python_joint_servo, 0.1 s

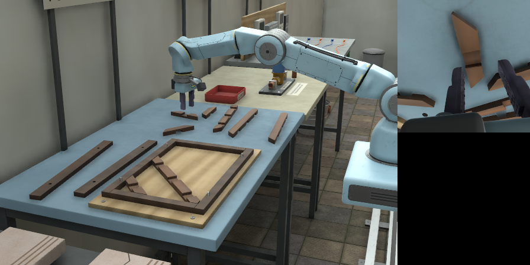R joints 3 67 -7 37 -21 92 -22, 768 -60 45, 0 0 -100, -21 -98 0, 40. Torso joints 477. Base. Camera 78 1517 530, 35 -88 -32, -93 -37 -1
arm.servo_j([0.050, 1.164, -0.126, 0.642, -0.358, 1.606, -0.390])
arm.gripper.move(0.040)
torso.move(0.477)
base.move(0.000, 0.000, 0.000)

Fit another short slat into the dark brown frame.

arm.servo_j([0.047, 1.181, -0.122, 0.658, -0.347, 1.566, -0.369])
